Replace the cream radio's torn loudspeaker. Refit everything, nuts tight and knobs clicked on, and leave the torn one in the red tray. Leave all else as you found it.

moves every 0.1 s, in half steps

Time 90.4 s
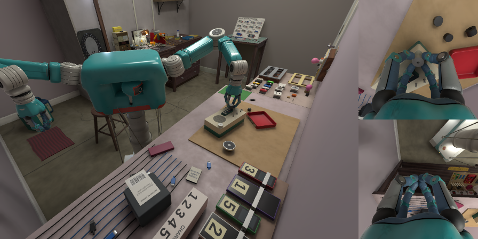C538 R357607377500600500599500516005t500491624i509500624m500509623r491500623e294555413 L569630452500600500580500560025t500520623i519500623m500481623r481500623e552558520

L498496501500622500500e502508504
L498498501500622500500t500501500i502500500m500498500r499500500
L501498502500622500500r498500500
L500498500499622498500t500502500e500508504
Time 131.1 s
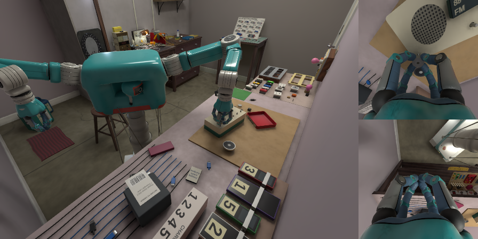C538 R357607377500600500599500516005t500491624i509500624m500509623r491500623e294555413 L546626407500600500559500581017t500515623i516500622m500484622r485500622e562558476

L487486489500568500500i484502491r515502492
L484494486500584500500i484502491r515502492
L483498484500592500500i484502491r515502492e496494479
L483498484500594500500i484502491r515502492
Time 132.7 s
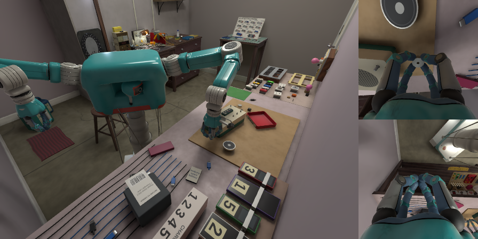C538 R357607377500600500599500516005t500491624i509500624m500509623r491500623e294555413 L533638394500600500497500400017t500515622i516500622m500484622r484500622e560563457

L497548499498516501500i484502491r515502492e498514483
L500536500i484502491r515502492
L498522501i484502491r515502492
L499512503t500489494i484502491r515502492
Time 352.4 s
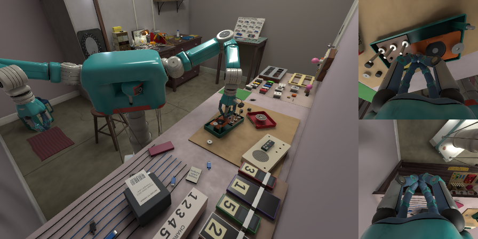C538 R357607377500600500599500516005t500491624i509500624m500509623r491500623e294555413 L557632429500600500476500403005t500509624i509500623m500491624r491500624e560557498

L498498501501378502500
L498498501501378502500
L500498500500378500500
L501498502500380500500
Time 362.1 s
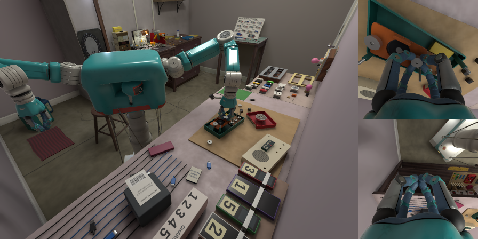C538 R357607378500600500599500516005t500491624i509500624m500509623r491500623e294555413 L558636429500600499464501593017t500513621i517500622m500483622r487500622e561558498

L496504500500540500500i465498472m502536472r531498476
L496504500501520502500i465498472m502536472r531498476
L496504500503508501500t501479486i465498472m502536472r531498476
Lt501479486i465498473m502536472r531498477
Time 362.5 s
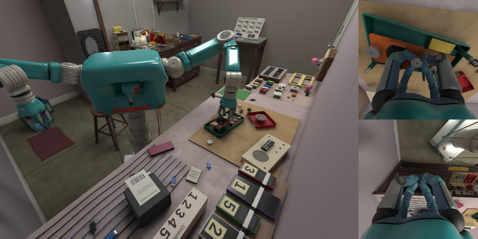C538 R357607377500600500599500516005t500491624i509500624m500509623r491500623e294555413 L558636429500600500481500598017t500513622i517500622m500483622r487500622e561558497

Lt501479486i465498472m502536472r531498477
Lt501479486i465498472m502536472r531498477
Lt501483490i471498481m502529481r525498484
L496502500t500494497i489499495m501511495r509499496
L496500500500500500500t500501500i501500500m500499500r499500500
L496500500500494500500t500502500i502500500m500499500r498500500
L496500502501484502500t500502500i503500500m500498500r498500500
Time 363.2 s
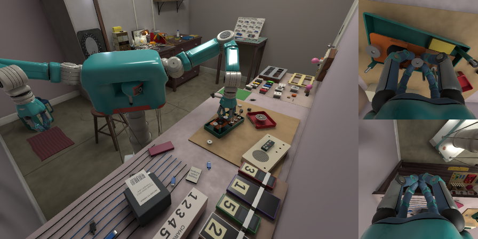C538 R357607377500600500599500516005t500491624i509500624m500509623r491500623e294555413 L558636429501600500478500598022t500516622i519500623m500480623r483500623e561558497

L498498501501452502500t500503500i504500500m500497500r497500500
L498496501501416502500t500505500i504500500m500496500r495500500
L499494503500398500500t500505500i502500500m500497500r495500500
L501494502500402500500
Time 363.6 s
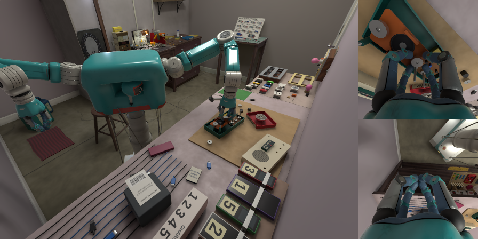C538 R357607377500600500599500516005t500491624i509500624m500509623r491500623e294555413 L557635429500600500426500568031t500521622i523500623m500477623r479500623e561557497

L500496500500438500500t500502501
L500498500500476500500
hold
hold
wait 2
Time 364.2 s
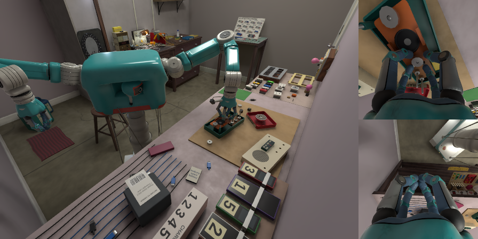C538 R357607377500600500599500516005t500491624i509500624m500509623r491500623e294555413 L557635429500600500415500552033t500523623i523500623m500477623r477500623e561557497

Lt500495500i493500500m500505500r504500500
Li491500500
Lt500495500i496500500m500505500r504500500
Lt500495500i501500500m500505500r504500500
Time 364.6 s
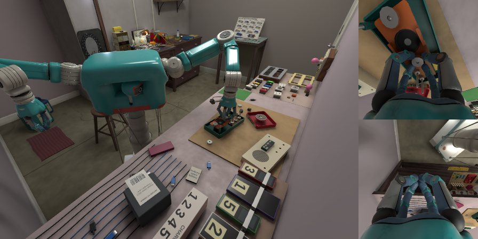C538 R357607377500600500599500516005t500491624i509500624m500509623r491500623e294555413 L557635429500600500415500553023t500518623i519500624m500480623r481500623e561557497

Lt500496500m500501500r504500501
Lt500499500r504500501
Lt500494497i491500497m500510496r507500497
Lt500484491i477500488m500524487r520500488
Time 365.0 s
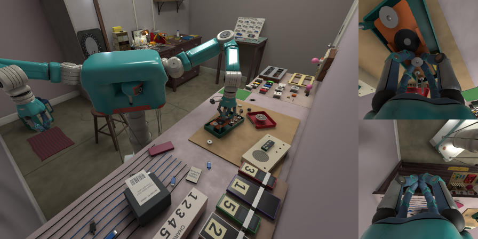C538 R357607377500600500599500516005t500491624i509500624m500509623r491500623e294555413 L557635429500600500415500553021t500516624i519500623m500481624r484500624e560557497

Lt500480488i472500483m500529482r525500482
Lr524500484
L500498500500504500500t500480487i470500480m500532478r525500482
L500502500500508500500i469500479m500533477r525500482
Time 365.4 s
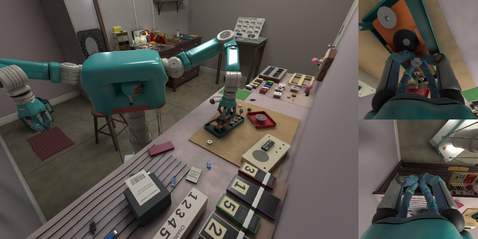C538 R357607377500600500599500516005t500491624i509500624m500509623r491500623e294555413 L557635429500600500416500554017t500513622i517500622m500482623r487500621e561557497

L500504500500522500500r526500482
L500506500500544500500t500478485i466500475m500536473r528500479
L500506500500546500500t500477484i464500473m500537471r530499477
L498504501500530500500m500537472
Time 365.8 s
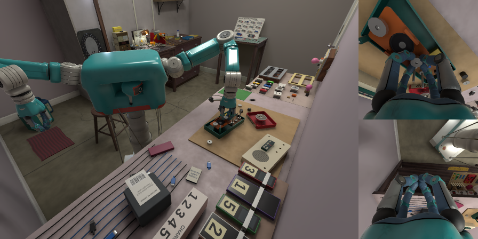C538 R357607378500600500599500516005t500491624i509500624m500509623r491500623e294555413 L558636429501600500431501572016t500512622i517500622m500482623r487500621e561557497

L498504501501514502500i465499473r529499477
hold
hold
L497504499500530500500t500478485i464499473m501537472r529499478
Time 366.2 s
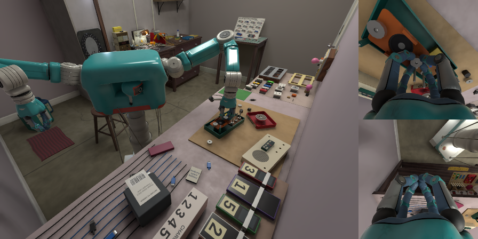C538 R357607378500600500599500516005t500491624i509500624m500509623r491500623e294555413 L558636429500600499436501577016t500512621i517500622m500482623r487500621e560557497

L497504499500552500500i464499473m501537472r529499478
L497504499500542500500i465499473m501537472r529499478
L497504499503520501500i465499473m501537472r529498478
Li464499473m501537472r529498479
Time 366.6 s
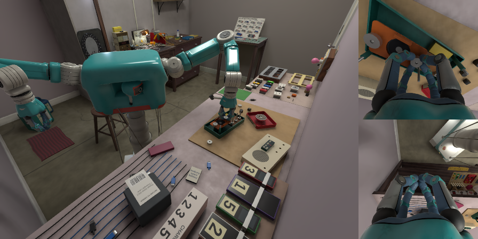C538 R357607378500600500599500516005t500491624i509500624m500509623r491500623e294555413 L558636429500600500456500590016t500512622i517500622m500482623r487500621e560557497

Li464498473m501537472r529498479
L496504500500502500500i464498473m501537471r529498478
Li464498473m501537471r529498478
Li465498473m501537471r529498478
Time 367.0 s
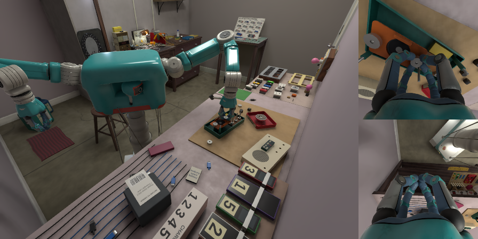C538 R357607378500600500599500516005t500491624i509500624m500509623r491500623e294555413 L558636429501600500456501590016t500512622i517500622m500482623r487500621e560557497

L496504500501506502500i464498473m501537471r529498478
L496504500501530502500i464498473m501537471r529498478
L496504500500550500500i464498473m501537471r529497479
L496504500500540500500i464498473m502537471r528497479
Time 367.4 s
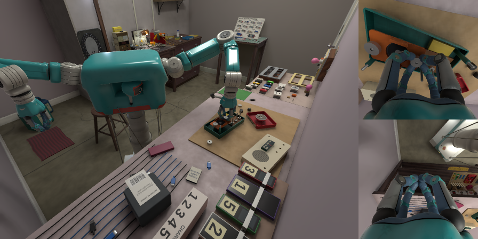C538 R357607377500600500599500516005t500491624i509500624m500509623r491500623e294555413 L558636429501600499477501597016t500512622i517500622m500482623r487500621e560557497

L496504500501520502500i464497473m502537471r528497479
Li464497472m502537470r528497478
Li464497472m502537471r528497479
Lt501479485i464497472m502537471r528497479
Li464497472m502537470r528497479
Lt500483490i471498481m502530480r522498486
Lt500494497i489499495m501512495r508499496
Lt500501500i501500500m500499500r499500500
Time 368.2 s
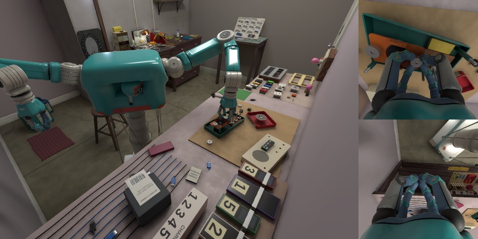C538 R357607378500600500599500516005t500491624i509500624m500509623r491500623e294555413 L558636429500600499481501598018t500513622i517500622m500482623r486500622e560557497

Lt500502500i502500500m500499500r499500500
L496502502502498499500t500503500i503500500m500498500r498500500
Lt500503500i504500500m500497500r497500500
L498500501501496502500t500507500i505500500m500496499r495500500
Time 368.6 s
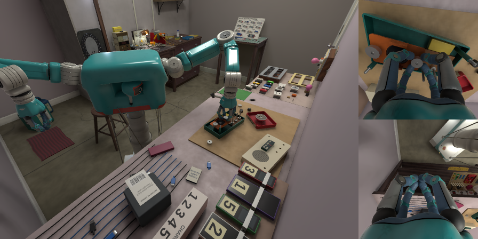C538 R357607377500600500599500516005t500491624i509500624m500509623r491500623e294555413 L558636429501600500480500598024t500516622i520500622m500479623r483500622e561557497

L498498501501492502500t500506501i502500501m500496500r493500501
L498494501500484500500i501500501m500496501r495500501
L498488501500468500500t500502501
L501480502500454500500m500501500
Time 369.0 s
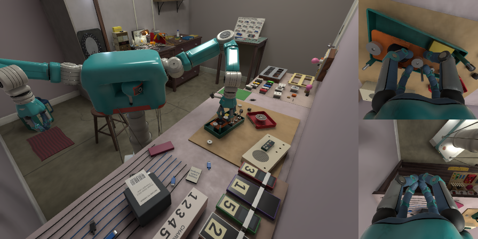C538 R357607377500600500599500516005t500491624i509500624m500509623r491500623e294555413 L557635429500600500467500594034t500522623i523500623m500475623r477500623e560557497

L501468502500456500500
L500458500500464500500
L492456493500468500500m500501500
L479458482500468500500
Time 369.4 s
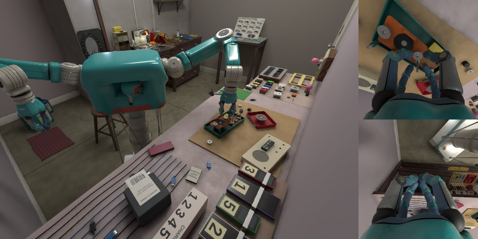C538 R357607377500600500599500516005t500491624i509500624m500509623r491500623e294555413 L557627429500600500441500581032t500523623i523500623m500476623r477500623e559556499

L459472465500452500500
L444488453500434500500
L441500452500432500500
L449506459500438500500
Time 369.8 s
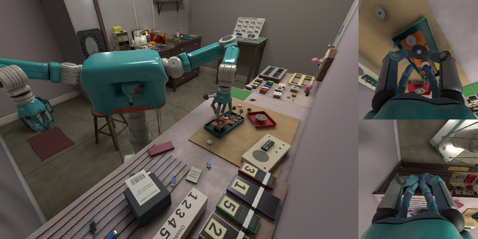C538 R357607377500600500599500516005t500491624i509500624m500509623r491500623e294555413 L546624420500600500413500549032t500523623i523500623m500477623r477500623e564563489

L466510475498456501500
L485508488498476501500
L495504498
hold
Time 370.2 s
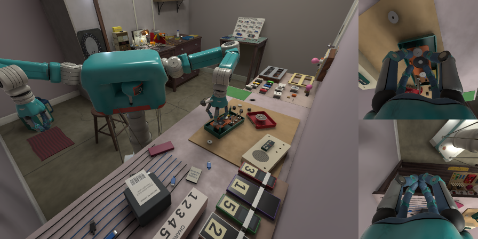C538 R357607377500600500599500516005t500491624i509500624m500509623r491500623e294555413 L542626416500600500405500530032t500523623i523500623m500477623r477500623e565567484

hold
hold
hold
L500502500501484502500
L499506498501468502500
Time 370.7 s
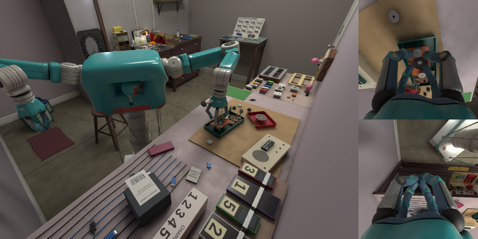C538 R357607377500600500599500516005t500491624i509500624m500509623r491500623e294555413 L542627416500600500402500522032t500523623i523500623m500477623r477500623e565567484

L499512498502454499500
L499518498502448499500
L497524499500460500500
L497528499500480500500
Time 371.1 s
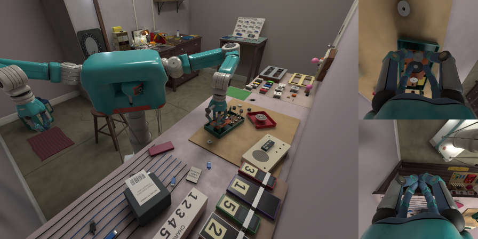C538 R357607377500600500599500516005t500491624i509500624m500509623r491500623e294555413 L541631415500600500400500493032t500523623i523500623m500477623r477500623e566569483

L498524501500492500500e501500497
L501514502
L501504502
hold
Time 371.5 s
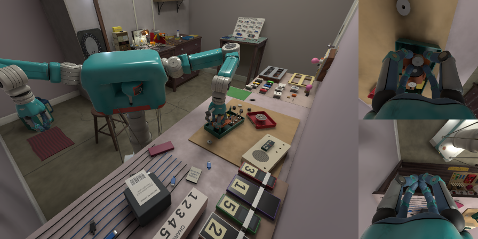C538 R357607377500600500599500516005t500491624i509500624m500509623r491500623e294555413 L541635415500600500401500489032t500523623i523500623m500477623r477500623e566570482

hold
hold
Lt500495500i495500500m500505500r508500500
Lr509500500
Lt500495500i495500500m500505500r505500500
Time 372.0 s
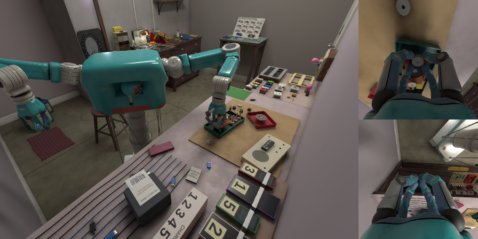C538 R357607377500600500599500516005t500491624i509500624m500509623r491500623e294555413 L541635415500600501401500489024t500518623i519500623m500480623r482500623e566570482

Lt500495500i494500500m500505500r505500500
Lt500496500m500505500r500500499
Lt500495497i491500496m500508496r509500496
Lt500485491i478500486m500522486r523500486
Lt500480487i471500479m500529480r530500480
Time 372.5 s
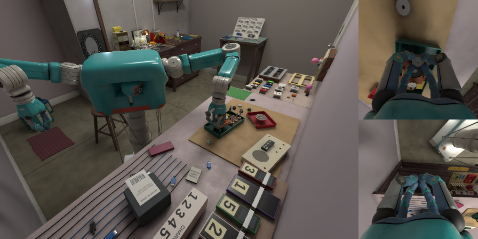C538 R357607377500600500599500516005t500491624i509500624m500509623r491500623e294555413 L541635415500600501401500490018t500515623i516500623m500483623r484500623e566570482

L498498501500504500500t500482489i473500482m500526483r527500482
L498502501500508500500t500480487i470500479m500530480r531500479
L498504501500522500500t500478485i467500475m500533475r534500475
L501504502498542501500t500477484i466500474m500534474r535500473
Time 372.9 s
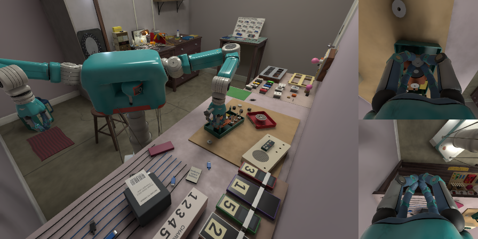C538 R357607377500600500599500516005t500491624i509500624m500509623r491500623e294555413 L541636415500600500400500502017t500514622i515500622m500484622r485500622e566570482

L501506502498546501500i466500473
L498504501500530500500
L500504500500514500500
L500504500
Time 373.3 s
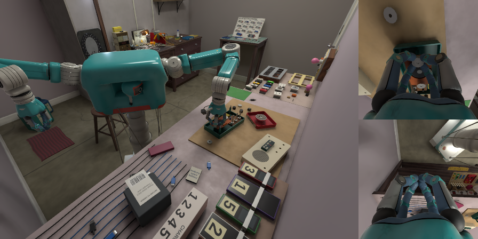C538 R357607377500600500599500516005t500491624i509500624m500509623r491500623e294555413 L541636415500600500402500520016t500514621i515500622m500484622r486500622e566570482

hold
hold
L500504500500530500500
L500504500500554500500
L500504500500544500500
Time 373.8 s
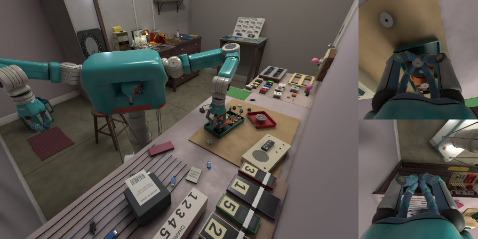C538 R357607378500600500599500516005t500491624i509500624m500509623r491500623e294555413 L541636415500600500407500537016t500514621i515500622m500484622r486500622e566570482

L500504500500522500500
hold
hold
Lt500482489i473500482m500527483r527500482
Lt500494497i490500495m500510495r510500495
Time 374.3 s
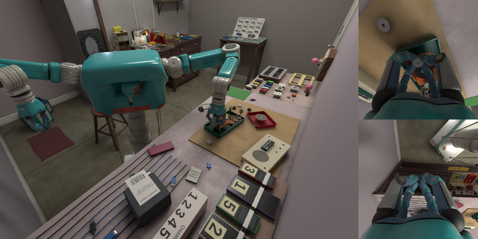C538 R357607378500600500599500516005t500491624i509500624m500509623r491500623e294555413 L541636415500600500410500544016t500514622i515500622m500484622r485500622e566570482

L498502501500502500500t500501500i501500500m500499500r499500500
Lt500502500i502500500m500498500r498500500
L500502500500500500500t500503500i503500500m500497500r498500500
L501500502500498500500t500504500i503500500m500497500r497500500
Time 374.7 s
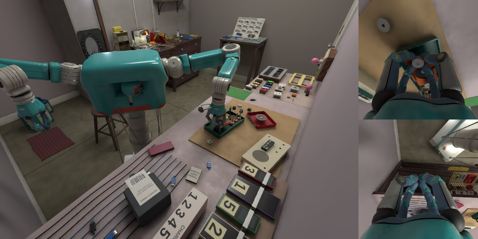C538 R357607377500600500599500516005t500491624i509500624m500509623r491500623e294555413 L541636415500600500410500543023t500517622i518500622m500481622r482500622e566570482

L501494502500492500500i503500500
L500488500500488500500t500501500i502500500m500499500
L500476500500486500500t500501500i502500500m500499500r497500500
L501462502500484500500t500502501i502500501m500499501
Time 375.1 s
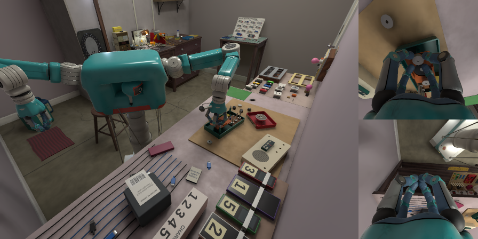C538 R357607377500600500599500516005t500491624i509500624m500509623r491500623e294555413 L541633415500600500406500535027t500520622i521500622m500479622r480500622e566570482

L503452505500482500500t500503501i502500501m500498501r497500501
L509452509500480500500
L523464518500464500500i501500500
L535478529500444500500t500501500i501500500m500499500
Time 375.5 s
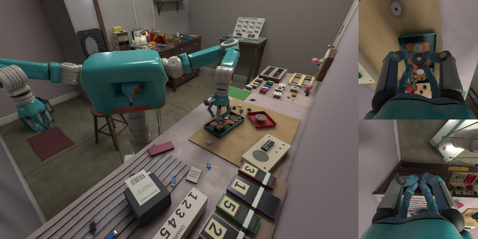C538 R357607377500600500599500516005t500491624i509500624m500509623r491500623e294555413 L545624418500600500401500513031t500522623i522500623m500478623r477500623e565565486

L545488539500428500500
L550496544501420502500
L545504539501424502500
L537508532502436499500
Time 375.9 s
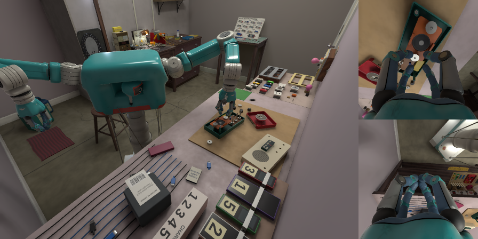C538 R357607377500600500599500516005t500491624i509500624m500509623r491500623e294555413 L555625426499600500409500458032t500523623i523500623m500477623r477500623e561558496

L525508521502458499500
L513506511500478500500
hold
L501500502
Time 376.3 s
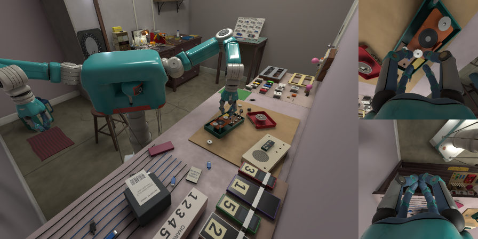C538 R357607377500600500599500516005t500491624i509500624m500509623r491500623e294555413 L557626428500600500417500445032t500523623i523500623m500477623r477500623e559556498

hold
hold
L498498501
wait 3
L501502502500484500500
L501506502500466500500
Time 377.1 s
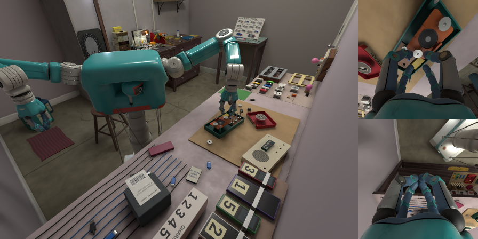C538 R357607377500600500599500516005t500491624i509500624m500509623r491500623e294555413 L557626428500600500419500441032t500523623i523500623m500477623r477500623e560556498

L499512503500452500500
L499518503499444498500
L501526502499458498500
L501530502500480500500
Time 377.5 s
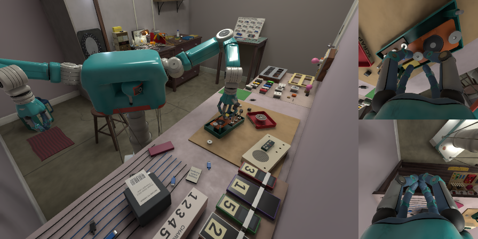C538 R357607377500600500599500516005t500491624i509500624m500509623r491500623e294555413 L557631429500600500444500417032t500523623i523500623m500477623r477500623e560556498

L500526500500494500500
L498516501500498500500
hold
hold
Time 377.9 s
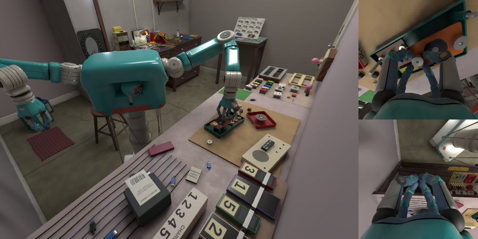C538 R357607377500600500599500516005t500491624i509500624m500509623r491500623e294555413 L557635428500600500447500415032t500523623i523500623m500477623r477500623e561557497

L501498502
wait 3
Lt500493500i495500500m500505500r505500500
Lt500491500
Lt500496500i495500500m500505500r506500500
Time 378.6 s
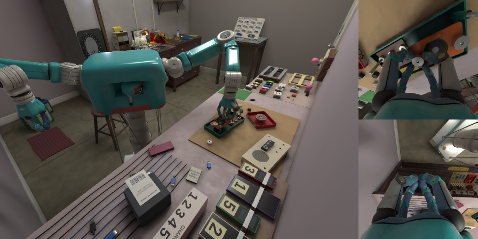C538 R357607377500600500599500516005t500491624i509500624m500509623r491500623e294555413 L557635429500600500446500416024t500518623i520500623m500480623r480500623e561557497

Lt500501500i495500500m500505500r506500500
Li499500500m500505500
Lt500489495i486500493m500514493r514500493
Lt500479489i472500482m500527483r527500482
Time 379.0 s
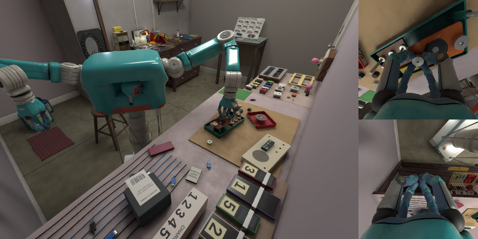C538 R357607377500600500599500516005t500491624i509500624m500509623r491500623e294555413 L557635429500600500446500416021t500517623i518500624m500483624r484500624e561557497

Lt500476486i467500477m500531477r531500476
L500498500500502500500t500480488i471500481m500527481r527500481
L500502500500508500500t500479486i468500477m500530478r528500479
L500504500500524500500t500477484i465500473m500533474r531500476
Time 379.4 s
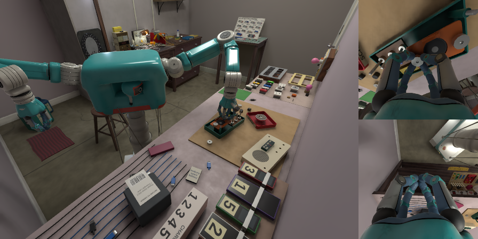C538 R357607377500600500599500516005t500491624i509500624m500509623r491500623e294555413 L557635429500600500444500417017t500515622i518500623m500484622r486500622e561558496

L500506500500544500500t500476484i464500472m500534473r532500475
L500506500500544500500i465500473
L498504501500528500500i466500475
L498504501500514500500
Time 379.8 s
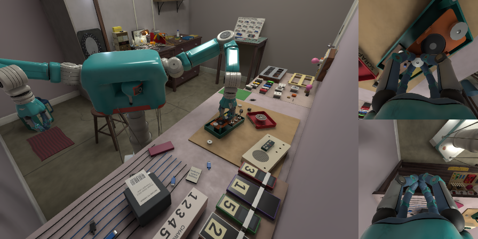C538 R357607378500600500599500516005t500491624i509500624m500509623r491500623e294555413 L557636428501600500426501433016t500514622i516500622m500484622r486500622e561558496

hold
hold
L498504501501530502500
L498504501501552502500
